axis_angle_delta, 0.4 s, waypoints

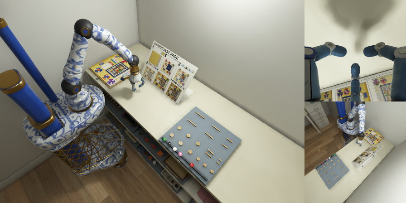R 437 -125 51, 0 0 -100, 83 55 0, 35, tips 0 -26 132, 22 13 132, -22 13 132. Base. Camera -65 -833 983, 42 45 -79, 73 -68 0

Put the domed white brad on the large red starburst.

position: -4.8 -14.6 0.1; rotation: -0.04 0.03 -1.00 11.9; gripper: 3.5; thumb: 0.0 0.0 0.0; index: 0.0 0.0 0.0; middle: 0.0 0.0 0.0
base: 0.0 0.0 0.0
